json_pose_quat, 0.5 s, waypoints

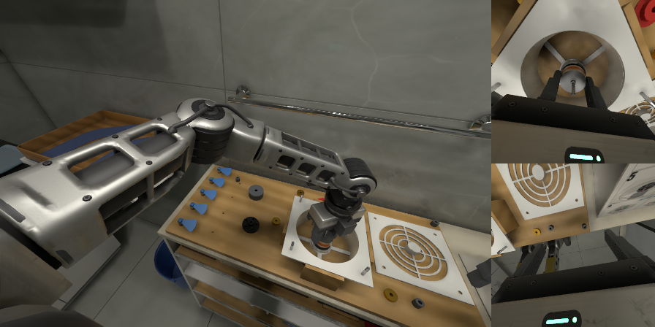R 369 -354 970, 0 0 -100, 0 -100 0, 110. L 434 -72 863, 0 0 -100, 59 -81 0, 43. Base. Camera 120 30 1319, 73 27 -63, 35 -94 0
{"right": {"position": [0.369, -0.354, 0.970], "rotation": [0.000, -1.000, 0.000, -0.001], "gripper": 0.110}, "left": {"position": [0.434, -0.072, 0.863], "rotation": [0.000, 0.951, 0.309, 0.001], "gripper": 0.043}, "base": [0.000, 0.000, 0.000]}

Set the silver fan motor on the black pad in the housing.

{"right": {"position": [0.368, -0.353, 0.970]}, "left": {"position": [0.433, -0.073, 0.852], "rotation": [0.000, 0.951, 0.309, 0.000], "gripper": 0.034}}
